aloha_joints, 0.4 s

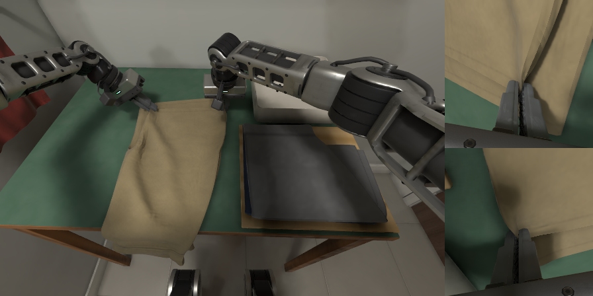R joints 75 1 -84 50 -117 74 50, 600 -6 804, 28 0 -96, -1 100 0, 3. L joints 78 36 -95 50 -55 63 1, 593 222 803, 11 -55 -83, 4 84 -55, 4. Torso joints 356. Base. Head 0 53. Camera 114 0 1221, 61 0 -79, 0 -100 0
[1.355, 0.634, -1.654, 0.869, -0.968, 1.097, 0.013, 0.04, 1.316, 0.024, -1.472, 0.875, -2.041, 1.293, 0.881, 0.02, 0.356, 0.000, 0.000, 0.000, 0.000, 0.918]

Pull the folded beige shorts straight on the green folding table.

[1.367, 0.643, -1.653, 0.872, -0.969, 1.106, 0.022, 0.05, 1.329, 0.046, -1.455, 0.906, -2.029, 1.293, 0.875, 0.04, 0.356, 0.000, 0.000, 0.000, 0.002, 0.916]
